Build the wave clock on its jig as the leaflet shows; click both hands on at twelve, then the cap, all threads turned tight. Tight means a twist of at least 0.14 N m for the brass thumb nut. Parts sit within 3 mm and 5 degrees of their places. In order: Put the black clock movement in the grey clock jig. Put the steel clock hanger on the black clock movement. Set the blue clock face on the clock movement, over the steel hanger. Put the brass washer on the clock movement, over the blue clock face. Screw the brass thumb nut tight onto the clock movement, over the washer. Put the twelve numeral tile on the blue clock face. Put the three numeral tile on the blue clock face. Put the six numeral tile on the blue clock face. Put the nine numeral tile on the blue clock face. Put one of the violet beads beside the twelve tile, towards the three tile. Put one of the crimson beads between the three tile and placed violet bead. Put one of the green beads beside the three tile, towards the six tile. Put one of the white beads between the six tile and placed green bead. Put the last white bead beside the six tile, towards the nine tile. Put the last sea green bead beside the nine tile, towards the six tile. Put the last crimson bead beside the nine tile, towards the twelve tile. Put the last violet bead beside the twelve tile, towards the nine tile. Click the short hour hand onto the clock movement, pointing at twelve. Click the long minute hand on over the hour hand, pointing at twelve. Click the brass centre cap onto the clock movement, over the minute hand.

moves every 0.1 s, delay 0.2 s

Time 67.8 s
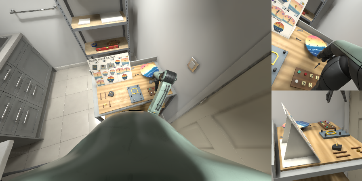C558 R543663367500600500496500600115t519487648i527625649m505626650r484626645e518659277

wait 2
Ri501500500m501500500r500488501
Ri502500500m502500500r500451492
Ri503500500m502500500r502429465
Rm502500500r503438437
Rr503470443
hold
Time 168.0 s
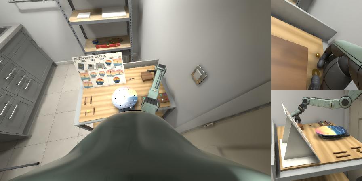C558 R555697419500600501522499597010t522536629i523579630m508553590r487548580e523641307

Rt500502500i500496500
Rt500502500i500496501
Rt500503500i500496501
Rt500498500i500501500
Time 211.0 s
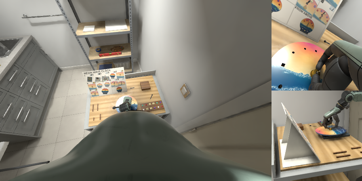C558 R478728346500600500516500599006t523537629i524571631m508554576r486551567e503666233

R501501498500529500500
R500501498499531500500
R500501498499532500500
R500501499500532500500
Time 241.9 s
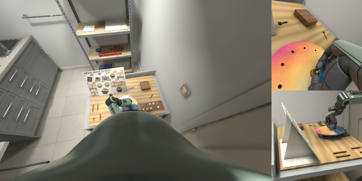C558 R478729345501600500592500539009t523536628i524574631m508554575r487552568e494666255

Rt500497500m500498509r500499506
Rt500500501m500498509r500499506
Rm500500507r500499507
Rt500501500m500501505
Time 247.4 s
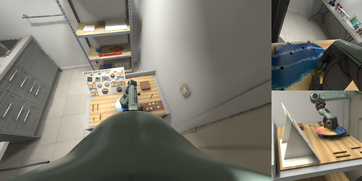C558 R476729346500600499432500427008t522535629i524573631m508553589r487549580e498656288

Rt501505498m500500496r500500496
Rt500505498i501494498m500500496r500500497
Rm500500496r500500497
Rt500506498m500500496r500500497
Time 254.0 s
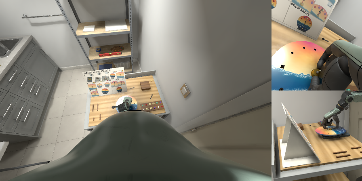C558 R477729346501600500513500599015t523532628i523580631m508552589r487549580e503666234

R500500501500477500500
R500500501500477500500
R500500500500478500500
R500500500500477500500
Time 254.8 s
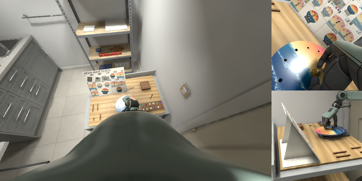C558 R477729346501600500445500584015t523532628i523580631m508552589r487549580e500666238

R499500500499466500500
R499500500499462500500
R499500501499459500500
R499501500499458500500
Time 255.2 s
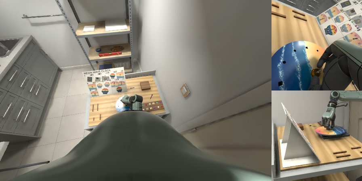C558 R477729346501600500413500549015t523532628i523580631m508552589r487549580e500666250

R499501500499458500500
R499500499499459499500
R499499499499458499500
R499500499499458499500
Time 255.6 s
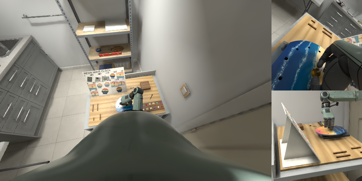C558 R476730346499600501401500487015t523532628i523580631m508552589r487549580e501663269

R499500499499461499500
R500500499499476499500
hold
R501500499499499499500
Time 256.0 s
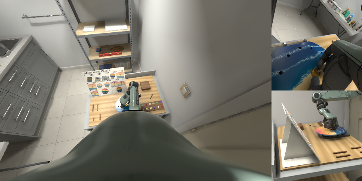C558 R476729346499600501427500431015t523532628i523580631m508552589r487549580e498657286

hold
hold
Rt500501501i500498500
R500500499t500505500i501495500
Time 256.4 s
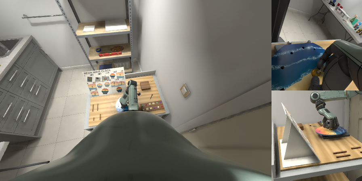C558 R476729346500600500432500427015t523532628i523580631m508552589r487549580e498656288

hold
R500500499i501495500
Ri500495500
R500500500500502500500t500497500i500495500
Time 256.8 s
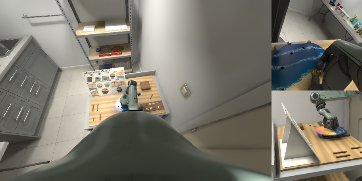C558 R476729346500600500432500427010t523535629i524576631m508552589r487549580e498656288

R500500500500514500500t500497500i500499500
R500500500500527500500t500501499i500498498r500500499
R501500501501532500500t500505498i501496497m500500496r500500496
R501500501501533500500t500507498i501494497
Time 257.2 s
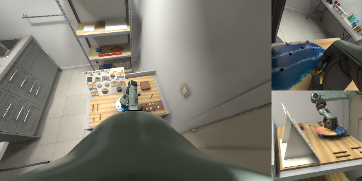C558 R476729345500600500426500433009t522534628i524572631m508552589r487549580e499657285

R501500501500533500500r500500496
R501500501500532500500t501506498i501493497m500500496r500500497
R501501501501532500500i501493497m500500496r500500497
R502501501501533501500t501506498r500500497
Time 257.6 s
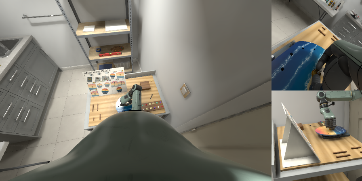C558 R476729346501600500404500472006t522537628i524572630m508553586r487549576e501662273

R502501500501533500500m500500496r500501497
R502501500501532500500r500501497
R502501500501532500500m500500496r500501497
R502501500501532500500
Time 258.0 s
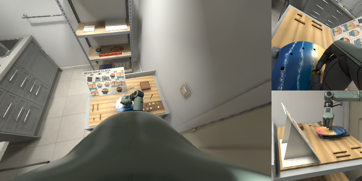C558 R476729346500600499404501529005t522538628i524572630m508553581r487549572e501665257

R502501500500531500500m500501497r500501498
R502501500500530500500
R502501500501528499500
R502500499501525499500i501492497r500501499
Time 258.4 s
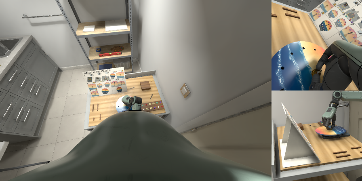C558 R477729346500600499429500571005t522538628i524572630m508553577r487550569e500666243

R502500499501524500500
R502501499500523500500
R501501499500522499500
R501502499500522499500
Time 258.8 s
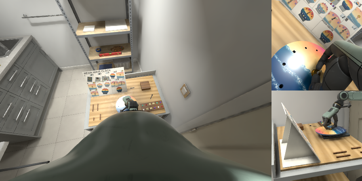C558 R477729346500600500463500593006t523537628i524572631m508554576r487551568e501666234

R501501499500523499500
R502501499500523499500
R502501499500523500500
R501501498500524500500
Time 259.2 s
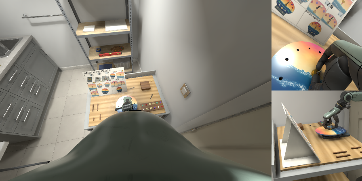C558 R477729346500600500493500600006t523537628i524571631m508554576r487551567e503666232

R501501498500525500500
R501501498500527500500
R501501498499529500500
R501501498499531500500
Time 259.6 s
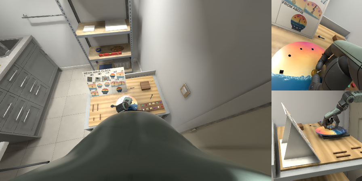C558 R477729346500600501534500594006t523537628i524571631m508554576r487551567e503666235

R500501498499532499500
R500501498499532500500
R500501498500532500500
R500501498500524500500
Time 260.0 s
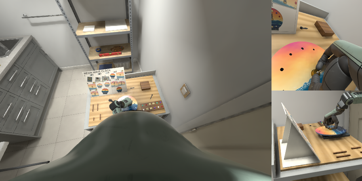C558 R478729345500600500574500568006t523537628i524571631m508554576r487551567e499666246

R500501499499511500500
R500501499499502500500
hold
hold
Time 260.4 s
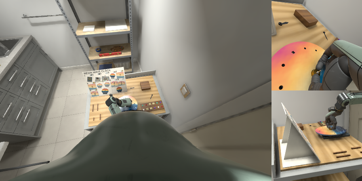C558 R478729345500600500592499538006t523537628i524571631m508554576r487551567e494666254

Rt500503499i501497499
Rt500499500i500500501
Ri500501500
hold
Rt500498500i500502499
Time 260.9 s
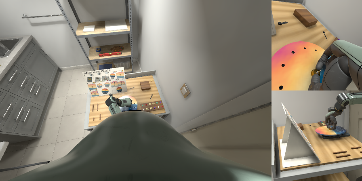C558 R478729345501600500592499538006t523537628i524571631m508554576r487551567e494666255

Rt500498500i500502500
Rt500494500i499507500m500500501r500499501
Ri499508500m500499507r500498506
Rt499498500i499506500m500498509r500497508
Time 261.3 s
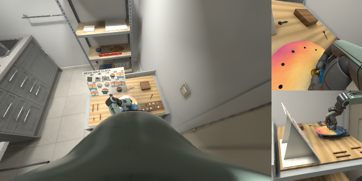C558 R478730345500600500592500539010t523535628i524574630m508554576r487551567e494666254

Rm500498509r500498508
Rm500500507r500499506
Rr500500504
R500500500500489500500m500501503r500500503
